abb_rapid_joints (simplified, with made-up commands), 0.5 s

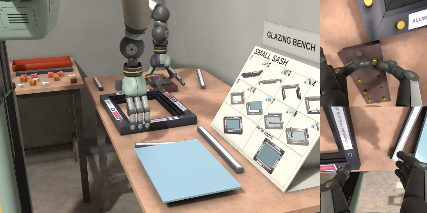R joints 97 33 -126 124 -59 -13 -108, 379 -160 79, 0 0 -100, 25 -97 0, 99, tips 0 -59 145, 23 58 147, 0 58 147, -23 58 147. L joints 82 52 -110 91 -63 -5 124, 508 344 33, -1 -1 -100, -100 9 0, 9, tips 0 15 129, 23 -102 129, 0 -12 131, -23 -98 133. Torso joints 801. Base. Camera 365 -1301 548, 8 93 -35, 100 -9 -1
T_ROB_R: MoveAbsJ [97.1,32.6,-126.1,124.3,-59.5,-12.5,-107.8], v10, fine, tool0;
T_ROB_R: g_MoveTo 99.0;
T_ROB_R: Set_thumb [0.0,-59.0,145.0];
T_ROB_R: Set_index [23.0,57.6,147.1];
T_ROB_R: Set_middle [0.0,57.7,146.9];
T_ROB_R: Set_ring [-23.0,57.6,146.6];
T_ROB_L: MoveAbsJ [82.0,52.3,-110.3,91.4,-63.4,-5.2,123.5], v10, fine, tool0;
T_ROB_L: g_MoveTo 9.2;
T_ROB_L: Set_thumb [0.0,14.8,128.8];
T_ROB_L: Set_index [23.0,-102.4,129.3];
T_ROB_L: Set_middle [0.0,-12.1,130.8];
T_ROB_L: Set_ring [-23.0,-97.8,133.3];
Set_torso [801.4];
Set_base [0.0,0.0,0.0];

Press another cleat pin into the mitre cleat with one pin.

T_ROB_R: g_MoveTo 99.7;
T_ROB_R: Set_thumb [0.0,-59.5,145.0];
T_ROB_R: Set_index [23.0,58.0,147.0];
T_ROB_R: Set_middle [0.0,58.3,146.8];
T_ROB_R: Set_ring [-23.0,57.7,146.5];
T_ROB_L: MoveAbsJ [82.2,52.4,-110.2,91.4,-63.5,-5.1,123.5], v10, fine, tool0;
T_ROB_L: g_MoveTo 0.0;
T_ROB_L: Set_thumb [0.0,12.1,127.2];
T_ROB_L: Set_index [23.0,-96.4,134.3];
T_ROB_L: Set_middle [0.0,-5.6,127.4];
T_ROB_L: Set_ring [-23.0,-98.8,132.3];
Set_base [0.1,-0.2,0.0];
